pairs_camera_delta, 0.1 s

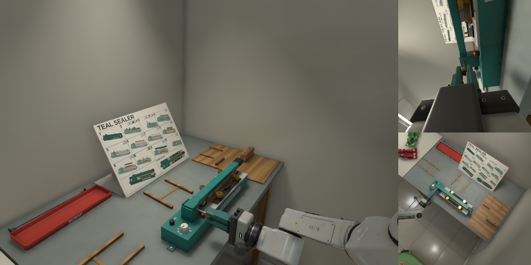R 34 250 786, -85 -23 48, -4 93 37, 13. Base. Camera 617, 3 -93 -37

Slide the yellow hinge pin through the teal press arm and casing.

position x=-2 y=+0 z=+1 rotation rx=+0.5 ry=+0.0 rz=+0.0 grip=-13 | base forward=+0 left=+0 turn_left=+0.0
